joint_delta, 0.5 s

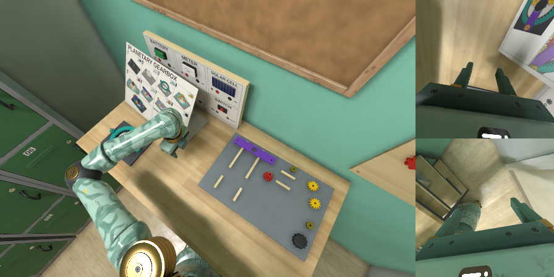R joints 108 66 -72 96 -144 145 153, 505 -403 187, 0 0 -100, 0 -100 0, 110. L joints 112 115 -90 117 133 -123 -15, 285 558 90, -1 0 -100, 86 51 -1, 52. Torso joints 213. Camera 275 229 776, 18 41 -89, 88 -46 -4

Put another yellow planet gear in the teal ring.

R496500502500501497502500 L483298476508475572625500 T501
